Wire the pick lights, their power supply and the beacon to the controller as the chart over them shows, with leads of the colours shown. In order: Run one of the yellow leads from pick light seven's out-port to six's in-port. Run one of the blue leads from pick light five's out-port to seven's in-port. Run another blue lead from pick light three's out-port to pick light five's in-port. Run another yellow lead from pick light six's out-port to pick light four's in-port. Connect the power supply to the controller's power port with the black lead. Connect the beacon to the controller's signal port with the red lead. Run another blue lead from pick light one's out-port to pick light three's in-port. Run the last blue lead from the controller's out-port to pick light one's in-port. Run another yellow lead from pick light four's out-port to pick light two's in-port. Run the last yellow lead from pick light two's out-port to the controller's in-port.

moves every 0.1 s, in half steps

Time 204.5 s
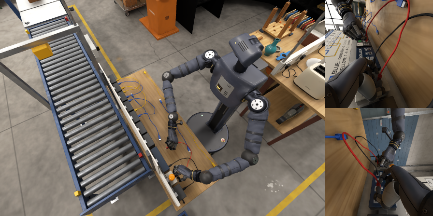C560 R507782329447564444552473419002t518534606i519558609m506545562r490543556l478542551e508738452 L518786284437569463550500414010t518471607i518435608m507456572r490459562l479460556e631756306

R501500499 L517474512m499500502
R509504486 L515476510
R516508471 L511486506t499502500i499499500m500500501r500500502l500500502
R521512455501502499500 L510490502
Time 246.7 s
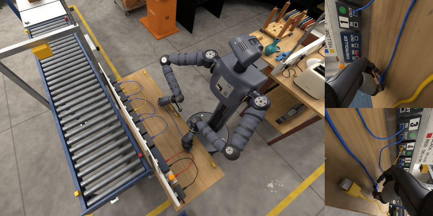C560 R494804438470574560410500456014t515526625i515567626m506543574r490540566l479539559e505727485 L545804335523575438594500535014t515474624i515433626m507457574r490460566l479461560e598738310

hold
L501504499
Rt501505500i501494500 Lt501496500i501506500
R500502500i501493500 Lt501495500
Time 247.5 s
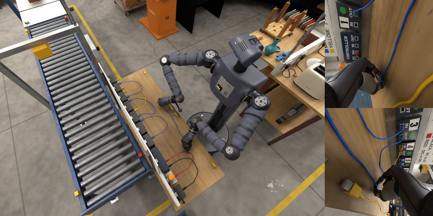C560 R494804437470574560410499456005t514533625i515562627m506543574r490540566l479539559e505728484 L545804335522575437594501534006t514468624i515437626m507457574r490460566l479461560e598738310

R501504501t501503499i501494498 Lt500496500i501509499
Rt501509497i502488496m500500498r500500499l500500499 Lt501500500i501505499
Rt502514495i503483494m500500497r500500497l500500497 Lt501494498i502510497m500500499r500500499l500499499
Rt502516494i503481493m500500497l501500497 Lt502488496i503516494m500500497r500500497l501500497
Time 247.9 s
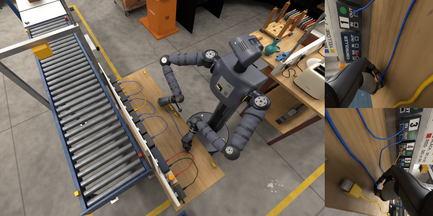C560 R494804437470574560410499456003t515534624i515560626m506543573r490540565l479539558e505728484 L545804335522575437594501534004t515467624i515439626m507457574r490460566l478461559e598738310

Ri504480493m500500497r500500497 Lt501484494i503519493l501499497
Rm500500497r500500497l501501498 Lm500500497r500500497
R501502501m500500497l500500498 L504504502t501485495m500500497r500500497l501500498
R503494500500500497500m500500497r500500497l500500498 L504492502m500500497r500500497l500500498
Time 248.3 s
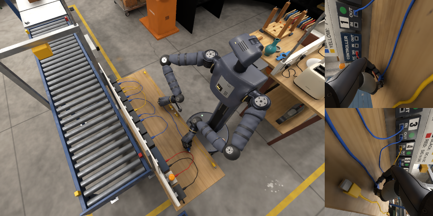C560 R494803438470574560410498456002t515535624i517560627m507543569r490540561l479540555e505727485 L545804335522575437594501535002t515465624i515440626m507456570r490460562l479460556e598738310

R504480499t502514496m500500497l500500498 L506478503m500500497r500500497l500500498
R506460497t502513497i501483494m500500497r500501497l500501498 L510460510t502487496i503515495m500500497r500500497l500500498
R507446496t502508498i499489496m500500497l500501498 L519446520t502492498i502510497m500500497l500499498e493474496
R510434496i499491497m500501498 L525434526t501494498i501509497m500500497r500499498l500499498
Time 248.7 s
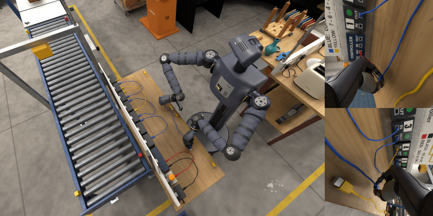C560 R495796437470574560410499456003t514533625i517559626m507544565r490541558l479540552e504724486 L548796338523575438594500534003t515466624i516440626m507456566r491460559l479460553e598735309

R511426495i500492497r499501499l500501499e496462504 L528428529t501492498i501510497
R509424495e496458504 L525426526t501490497i502511496m500499498r499499498l500499499e480452500
R504426496t502511497i501490497r499501499 L518426519t501488496i502512496l500499499e467418503
R503432497t502509498i501491498m500500499r500501499 L512430513t501486496i502514496m500499498r499499499e470408504
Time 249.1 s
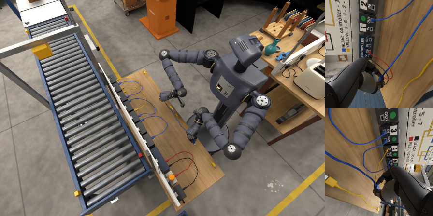C560 R497780436470575560410499456004t515533624i516559626m507544564r490542557l478541551e504716488 L553780343522575438594501534004t515467624i516441626m507455564r490459557l478459552e594724309

R503438500r500501500e498460504 L507438510t502485495i502515495e479418507
R503444500i501490497m500500501e499448499 L504444504t502484495i503517494r500498499e487436504
R501454499t500509498m500500501e500450497 L503454503t501486496i502515495e497452503
R501472499e500470500 L501474499t501491498i501510497l500500499e501472501
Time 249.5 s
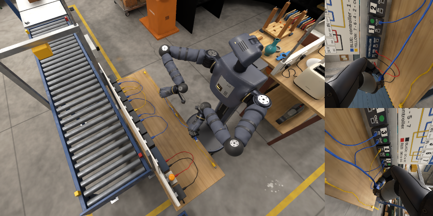C560 R497768436470575560410499456004t516533625i516559626m507544564r490543557l478541551e504706488 L554768345523575438594500534003t515466624i516441626m507455563r490457556l478458551e591709310

L500490500t501493498i501508497m500500501
Lr500500501l500500501
L499500501t501492498r500501501
Li501508498l501500501
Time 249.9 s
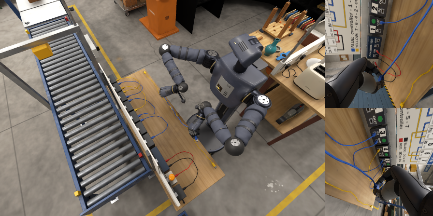C560 R497767436471574560410499456004t515533625i516559626m507544564r490543557l478541551e504705488 L554767345523575438594500535004t515467624i516440626m507455563r490457557l478458552e591708310

hold
R500498497500498500500 L501498499500502500500
R492486491500490500500 L500488500500508500500e506484497
R486474483500482500500 L497476503500516500500e509464497
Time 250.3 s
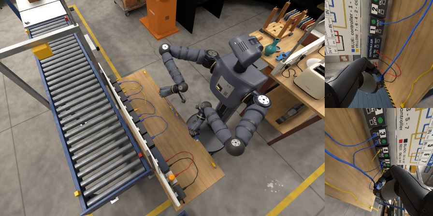C560 R497766435469574559411500454004t515533625i516559626m507544564r490543557l478541551e504704489 L554766344521575437595500532004t515467624i516440626m507455563r490458557l478458552e592707309

R484466471500474500500 L491468503500522500500
R483462461500468500500 L487466501500526500500
R487464454500464500500 L480470500500528500500
R497470450500464500500t501510497 L475474499500530500500
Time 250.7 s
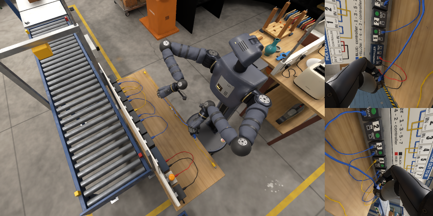C560 R493758427456574551424500435004t515533625i516559626m507544564r490543557l478541551e505699491 L550759345509575434599500514004t515467624i516440626m507455563r490458557l478458552e596699307

R504478449500464500500t501512496i502489496m500500499 L469482499501530499500
R507484446500464500500t501514496i502487496r500500499 L463486499501528501500t501491497i501509497m499501501
R507490444500464500500t500509497i501491497e499486493 L460494499501528501500t502490497i502511497m499500500
R506496442499462499500t501510497i502489497e502490490 L458500496501530501500t501488496i502513496r500499499
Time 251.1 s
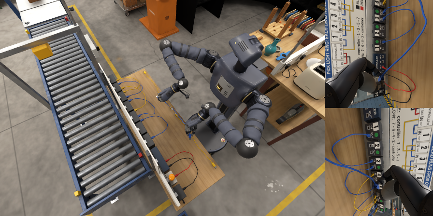C560 R493754415444574538444500417003t515533625i515559626m507544563r490543556l478541551e505697489 L542756345495575434600500492004t515466624i516440626m506455564r490458557l478458552e602696304

R504502441499464499500t501509497i502490497e499498490 L456506495500530500500t501487496i502514495l500500499
R504506441500464500500t501511496i502488496e496506487 L455512493500530500500t501485495i502515494m500500499
R504512444500464500500t501513496i502487495e496506490 L455518493501530501500t502484495i503517494
R504518446497464500500t501514496i502485495l500501500e497508494 L456522492503530500500
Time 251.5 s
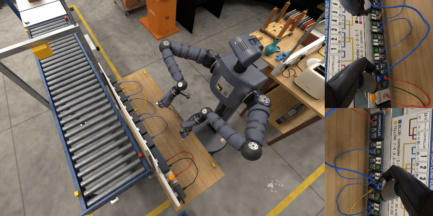C560 R494755401436574521469501405004t515533624i516559626m507544563r490543556l478541551e504697486 L532758344480575437595500470003t515466624i516441626m506455563r490457556l478458551e606698301

R504522449499464499500t502516495i503484494m500501499 L456528492503530500500
R503526453500462500500t502518494i503483494 L458532490501530501500e512510492
R500528456500462500500 L459536489501528501500e509512495
R498530460499464499500 L459538489501528501500
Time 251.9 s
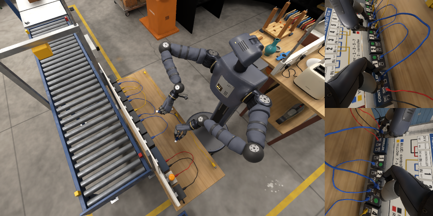C560 R494760389433574503496501400004t515534624i517559626m507545562r490543556l478542551e504699485 L522765342467575443586500450003t515466624i516441626m506455563r490457556l478458551e608700300

R498534466499464499500 L461540488500530500500
R494534470499464501500 L462538486500530500500
R492534474500464500500 L468540486503530500500
R491534479499464499500e500498500 L471540487503530500500
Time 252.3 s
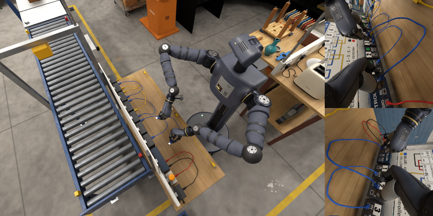C560 R494768382434574485523501403003t515534624i517559626m507545562r490543556l478542551e503702485 L513774339455576452573500432003t515466624i516441626m506455563r490457556l478458551e608704299

R491530481499464499500e500490497 L472538485501530501500
R488528484500464500500e500488492 L472534485501528501500
R485526487500470500500 L474530484500524500500
R479520487500478500500 L474524484500518500500t502486495i502514495
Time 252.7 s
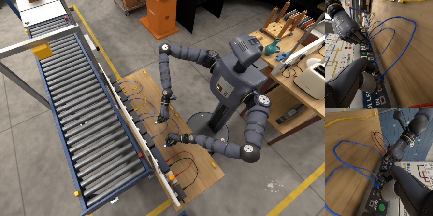C560 R491774378439574470545501411003t515534624i517559626m507545562r490543556l478542551e503700483 L507781337447576461559500419003t515466624i516441626m506455563r490457556l478458551e605704301

R475512485t503512497i501487496r500501499 L472516485t501491497i501509497r500500499
R474506484t502508498i500491497 L472506482t501492498i501508498r499500500
R478502485m500499501r500500501 L475500485m500500501r500500501l500500501
R482500490500500500500l501499501 L482498490
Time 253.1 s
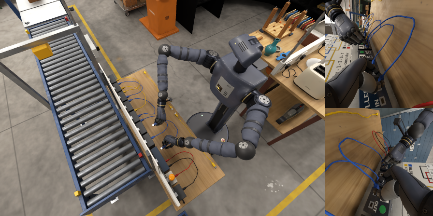C560 R486776374442574466551501414004t516533625i516559626m507545563r490543556l478542551e503697478 L500784333445576465554500416004t515467624i515440626m506455563r490457556l478458551e600702304

R492498494 L493500496500500500500
L499500499
hold
hold
hold
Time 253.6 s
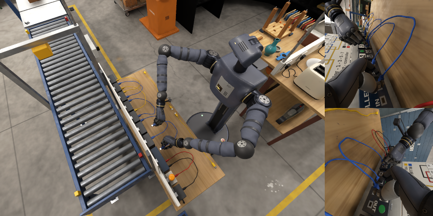C560 R485776373442574466551501414004t516533625i516559626m507544563r490543557l479541552e503697477 L499784332445576465554500416004t515466624i515440626m506455563r490457557l478458552e599702305

hold
hold
L501500501
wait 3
L499502493501502499500
L498502486501506499500
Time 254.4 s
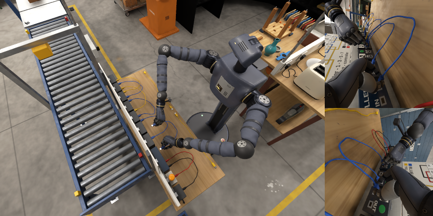C560 R485776373442574466551501414004t516533625i516559626m507544563r490543557l479541552e503697477 L499784332445576465554500416004t515466624i515440626m506455563r490457557l478458552e599701305

L496500484503506497500
L497500489503506497500
L497500494
hold
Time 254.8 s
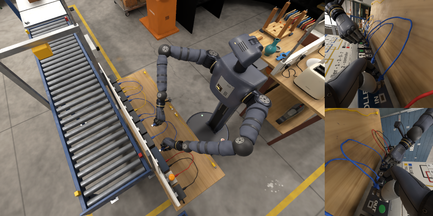C560 R484776373442574466551501414004t516533625i516559626m507544563r490543557l479541552e503697477 L499784330445577469550501414004t515466624i515440626m506455563r490457557l478458552e597698307

hold
L501500499501498501500
Rt500509497m500500501 L500498497
L499498496
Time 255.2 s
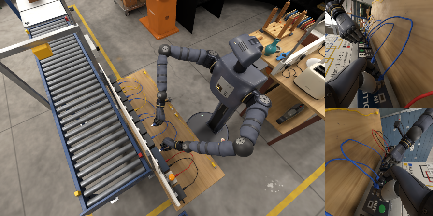C560 R485776373442574466551501414004t516533625i516559626m507544564r490543557l479541552e503697477 L499784329445577469551502414004t515466624i515440626m506455563r490457557l478458552e597698306

L496498498
L496500498
L494500497
L493500496
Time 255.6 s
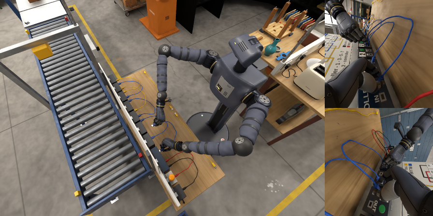C560 R485776373442574466551501414004t515533624i516559626m507544564r490543557l479541552e503697477 L498784329444577469551502414004t515466624i515440626m506455563r490457557l478458552e596698307

L493500496
hold
hold
L499500499t500491497i501510496l501500500
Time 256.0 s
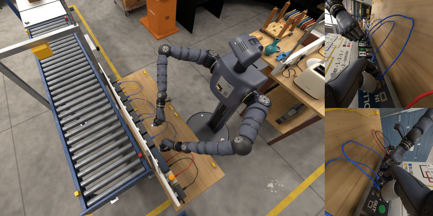C560 R485776373442574466551501414004t515533624i516559626m507544564r490543557l479541552e503697477 L497784328444577469551502414004t516466624i515440626m506455563r490457557l478458552e595698308

Lt500492498i501509497
L499500499
Lt501488496i502512496r500501500
Lt501481493i503519493m500500501
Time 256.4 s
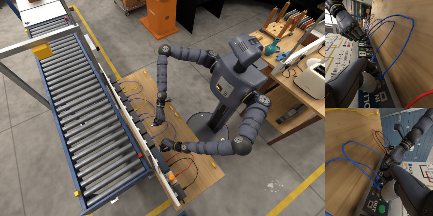C560 R485776373442574466551501414004t515533624i516559626m507544564r490543557l479541552e503697477 L497784328444577469551502414004t516467624i516440626m506455564r490457557l478458552e595698308

L497500497t502473489i505527488
L494500494t501479492i504522491m500500499r500499499l500500499
L492500491
L488500490499498501500t502476490i505525489
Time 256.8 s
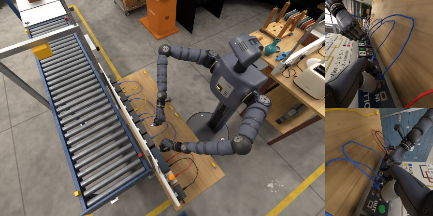C560 R485776373442574466551501414004t515533624i516559626m507544564r490543557l479541552e503697477 L496784328444577469551502414003t516465624i516441626m506455563r490457556l478458551e595697308

L485500487t502472488i505529486
L486500486t503469486i507532484
L483500483t502466483i507535481
L482502481t502465482i507536480
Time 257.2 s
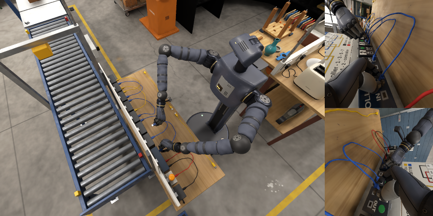C560 R485776374442574466551501414004t515533624i516559626m507544564r490543557l479541552e503697477 L495784327444577469551502414002t517465624i516441626m506455563r490457556l478458551e593697310

L481502477
L482502481
L484500480
hold
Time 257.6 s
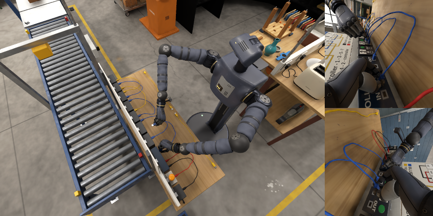C560 R485776374441574466551501414004t515533624i516559626m507544564r490543557l479541552e503697477 L494784326444577469551502414002t517464624i516441626m506455563r490457556l478458551e592697311

hold
hold
L493500490500498500500
L500500497
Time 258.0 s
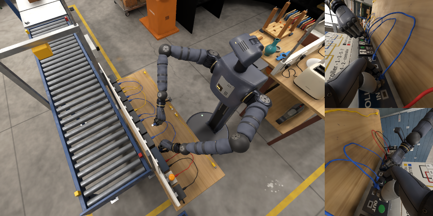C560 R485776374442574466551501414004t515533624i516559626m507544564r490543557l479541552e503697477 L494784326445578469551502414002t517465624i516441626m506455563r490457556l478458551e592697310

L504500502500500500500
L507498504t504466482i508537479
L506498503
R501498501 Lt504469485i507534482r499500499
Lt505466482i508537479
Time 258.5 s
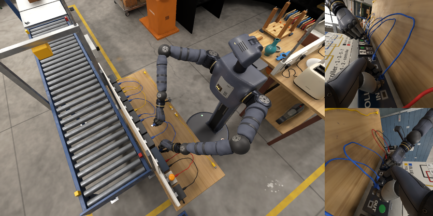C560 R484776373442574466551501414004t515533624i516559626m507544564r490543557l479541552e503697477 L495784326444577469551502414002t515465624i516441626m506455563r490457556l478458551e594697309

hold
L503498500
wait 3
Lt505470486i507532484
Lt502487496i503514495
Lt500501500i500499500
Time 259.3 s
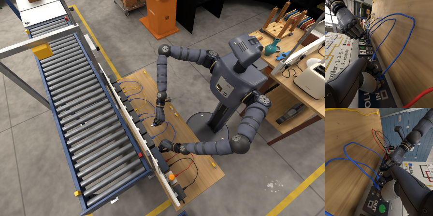C560 R484776373442574466551501414004t515533624i516559626m507544564r490543557l479541552e503697477 L495784326445577469551502414002t516465624i516440626m506455563r489457556l478458551e593697309

Lt500502500i500498500
Lt500503500i499498500
Lt500504500i499498500
Lt500505500i499497499m500502503r500502504l500501503
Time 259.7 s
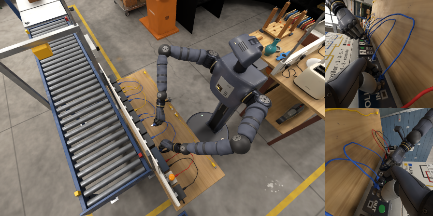C560 R484776373442574466551501414004t515533624i516559626m507544564r490543557l479541552e503697477 L495784326445577469551502414007t516468624i515436626m506455563r489457556l478458551e594697309

Lm500502505r500501503
Lm500501507r500502507l501502506
Lr500500504l501501504
Li500501500m500500503r500500504l500500503
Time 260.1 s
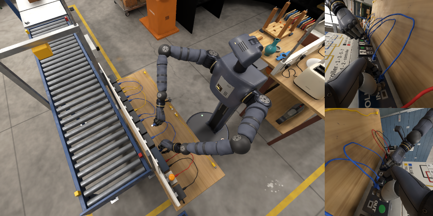C560 R484776373442574466551501414004t515533624i516559626m507544564r490543557l479541552e503697477 L495784326445577469551502414011t515472624i515433625m506457570r490459562l478461556e594697309

L508490506m500500502r500500502l500500502
L518476513m500500502r500500502l501501502
R507502490 L518476510m500500502l501501502
R516506476 L513486505t500502501i500498500m500500502r500500501
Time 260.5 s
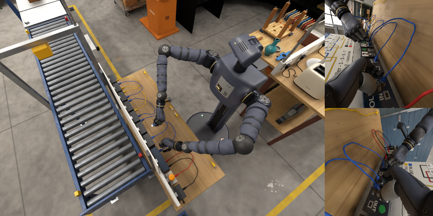C560 R484776373442574466551501414004t515533624i516559626m507544564r490543557l479541552e503697476 L497781328444577469551502414011t515472624i515434625m506457571r490459564l478461559e596694308

R525512460 L507492502m500500502r500501501
R531514448 L506492500i500499500m500499502
R537516440 L507492499
R537516437t500509498 L510490499
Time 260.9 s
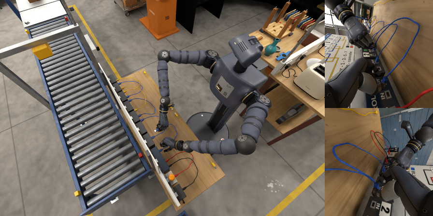C560 R491779362442574466551501414004t515533624i516559626m507544564r490543557l479541552e502703468 L499778328445577469551502414014t515474625i515433625m507457574r490460566l479461559e598692307

R533514439 L513488496
R528512443 L516490493
R520512448 L519490491
R512510455 L520490486
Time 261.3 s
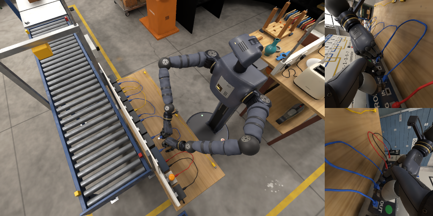C560 R497782351442574467551501414004t514533625i516559626m507544564r490543557l479541552e503708456 L502777327445577469551502414014t515474625i515433625m507457574r490460566l479461559e601690306

R501506466 L530488474
R492502477 L541488461
R489500488 L545488454
R492498494 L545492452
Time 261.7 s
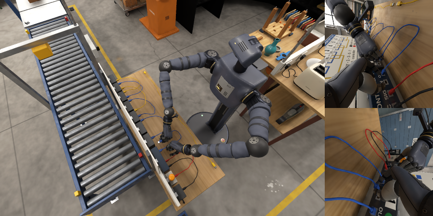C560 R497783344442574466551501414004t514533625i516559626m507544564r490543557l479541552e504709450 L509774321444577469551502414014t515474625i515433625m507457574r490460566l479461559e609686303

R493500498 L541494456
R494500497 L534496460e541504483
L528498465e539510483
R497498497 L525500468e531508487
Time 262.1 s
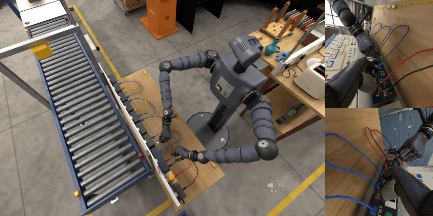C560 R495783343442574466551501414004t514533625i516559626m507544564r490543557l479541552e504708449 L517773311444577469551502414014t515474625i515433625m507457574r490460566l479461559e618687299

R497500497 L519500476
R497500500 L513500482
L507498490
hold
